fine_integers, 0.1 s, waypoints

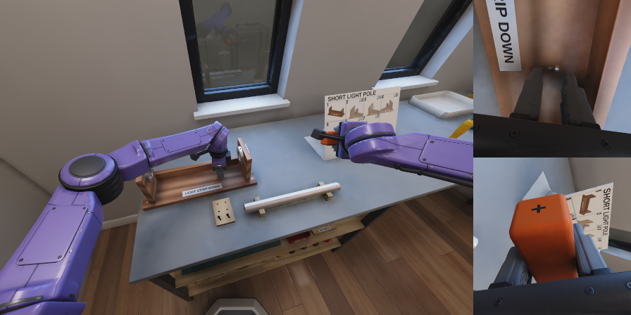R 559 -324 267, 79 -26 -55, 57 0 82, 46. L 603 69 46, 7 1 -100, 99 11 7, 26. Base. Head 0 45. Camera 132 -1 605, 71 0 -71, 0 -100 0
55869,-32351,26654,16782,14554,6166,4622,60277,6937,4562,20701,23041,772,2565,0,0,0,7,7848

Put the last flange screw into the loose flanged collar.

55731,-32268,26825,16767,14553,6154,3621,60617,7262,4948,24147,19591,579,2617,-2,0,-11,-54,7870
